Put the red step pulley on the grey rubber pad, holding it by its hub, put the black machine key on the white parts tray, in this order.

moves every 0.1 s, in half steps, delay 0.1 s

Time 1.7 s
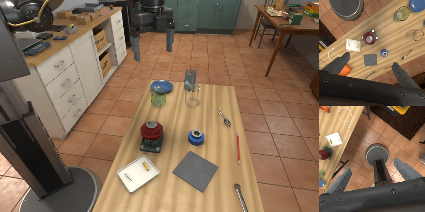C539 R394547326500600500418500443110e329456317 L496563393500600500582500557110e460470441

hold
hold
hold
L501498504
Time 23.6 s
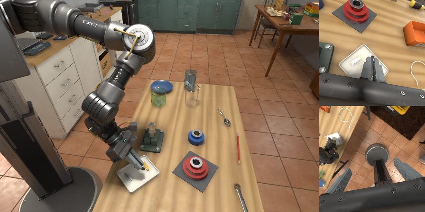C539 R393547326500600500418500443110e329456317 L483650348559576472466491406007e484557397

L498520498507510493500
hold
hold
hold
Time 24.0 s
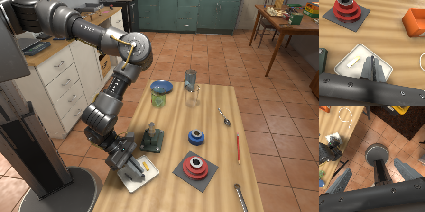C539 R394547325500600500418500443110e329456317 L482655346561574472458500409007e482560393

hold
L500510498
L500520500
L500522500
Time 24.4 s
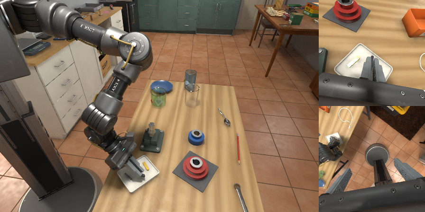C539 R394547325500600500418500443110e329456317 L483655346561574472458500409007e482561393

L500516500
hold
hold
L498500500
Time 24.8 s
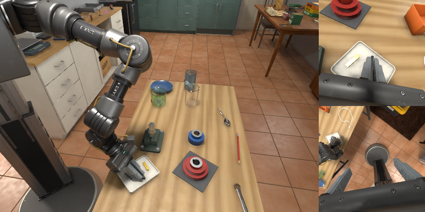C539 R394547326500600500418500443110e329456317 L483659346561574472458500409007e481562393

hold
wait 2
L500500500500500500511
hold
hold
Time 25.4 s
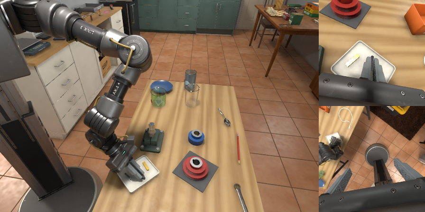C539 R394547325500600500418500443110e329456317 L482659346561574472458500409014e481562393

hold
L500496500
L500484500
L500468500
L500448500
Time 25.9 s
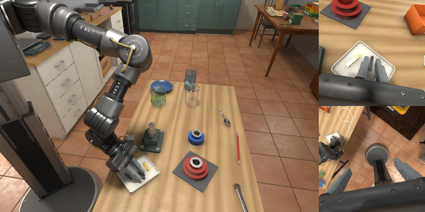C539 R394547325500600500418500443110e329456317 L482658346561574472458500409018e482562393

L500434500e510468497
L500440500
L500456498
L502478500
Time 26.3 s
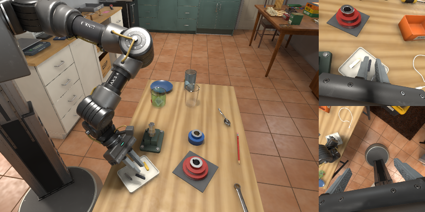C539 R394547326500600500418500443110e329456317 L482647346561574471457499409018e483556394

hold
hold
L500500500
hold
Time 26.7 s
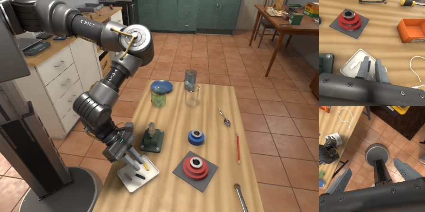C539 R394547325500600500418500443110e329456317 L483644346561574472458500409018e483555393

hold
hold
hold
hold
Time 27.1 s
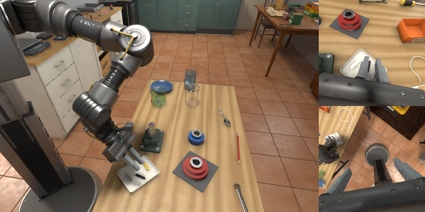C539 R393547325500600500418500443110e329456317 L483644346561574472458500409018e483555393

hold
hold
hold
hold
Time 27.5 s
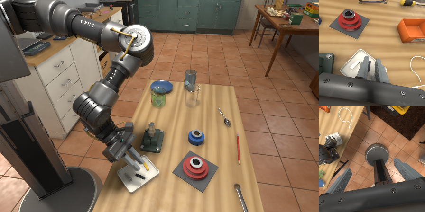C539 R394547325500600500418500443110e329456317 L483644346561574472458500409018e483555393

hold
hold
hold
hold
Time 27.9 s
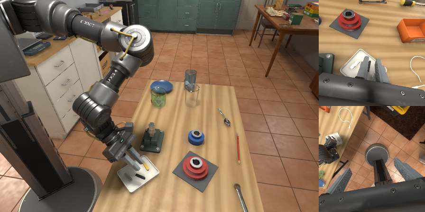C539 R394547325500600500418500443110e329456317 L483644346561574472458500409018e483555393

done
